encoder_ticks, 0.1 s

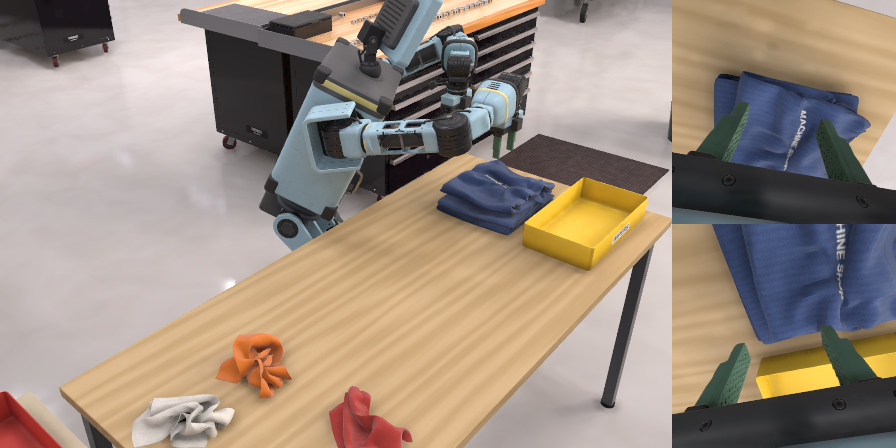R joints 126 17 -85 81 -81 100 -84, 533 -62 238, -1 0 -100, 52 85 -1, 71. L joints 137 30 -91 119 111 -90 58, 376 87 244, 0 1 -100, 52 86 1, 67. Torso joints 418. Base. Camera 423 -2072 1138, -18 84 -51, 98 19 -2
3478,2246,1080,2974,1127,3183,1097,71,3606,2389,1018,3401,3315,1020,2705,67,418,0,0,2048

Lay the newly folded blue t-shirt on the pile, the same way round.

3446,2270,1065,2972,1098,3157,1066,35,3566,2326,992,3371,3264,1054,2729,35,418,0,0,2048
